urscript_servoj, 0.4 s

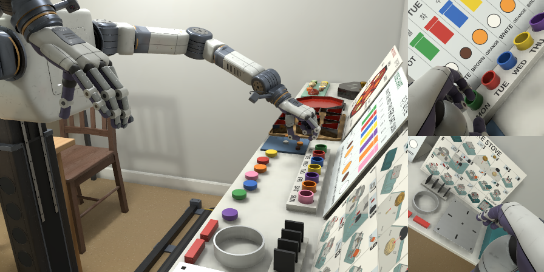R joints 85 80 -59 126 -101 86 -136, 460 -333 301, 0 0 -100, 100 0 0, 96, tips 15 -12 123, 21 106 124, 4 106 125, -13 107 122, -28 104 102. L joints 78 54 -100 79 69 -21 18, 696 317 45, 23 -4 -97, -91 34 -23, 16, tips 17 -25 106, 17 -69 108, 7 -44 74, -10 -40 66, -22 -40 58. Torso joints 687. Base. Camera 848 -796 459, -38 87 -33, 92 38 -5
servoj([1.4914, 1.3964, -1.0265, 2.1959, -1.7655, 1.4988, -2.3686]) # right
rq_move(0) # right
set_thumb([0.015, -0.012, 0.123]) # right
set_index([0.021, 0.106, 0.124]) # right
set_middle([0.004, 0.106, 0.125]) # right
set_ring([-0.013, 0.107, 0.122]) # right
set_little([-0.028, 0.104, 0.102]) # right
servoj([1.3675, 0.9401, -1.7377, 1.3716, 1.2128, -0.3618, 0.3218]) # left
rq_move(212) # left
set_thumb([0.017, -0.025, 0.106]) # left
set_index([0.017, -0.069, 0.108]) # left
set_middle([0.007, -0.044, 0.074]) # left
set_ring([-0.010, -0.040, 0.066]) # left
set_little([-0.022, -0.040, 0.058]) # left
set_torso([0.687])
set_base([0.000, 0.000, 0.0000])

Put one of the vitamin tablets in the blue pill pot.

servoj([1.4901, 1.3968, -1.0275, 2.1949, -1.7663, 1.4969, -2.3697]) # right
servoj([1.3245, 0.9614, -1.6212, 1.1781, 1.8383, -0.6115, -0.4609]) # left
rq_move(211) # left
set_little([-0.021, -0.039, 0.059]) # left
set_base([0.000, 0.000, -0.0002])
